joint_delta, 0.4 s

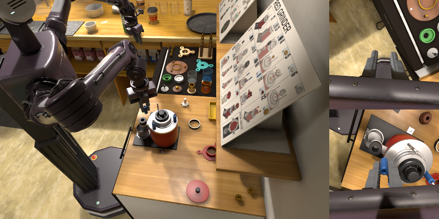R joints 138 45 -123 124 -74 28 -111, 397 -188 209, 0 0 -100, 100 7 0, 14. L joints 143 59 -141 105 -76 14 -22, 488 370 196, 15 8 -99, 50 -87 1, 23. Torso joints 774. Base. Camera 356 -767 856, 14 64 -76, 95 -29 -7

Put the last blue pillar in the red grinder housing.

R525395475369522575459486 L500501500501500499501500 T501 B500500500
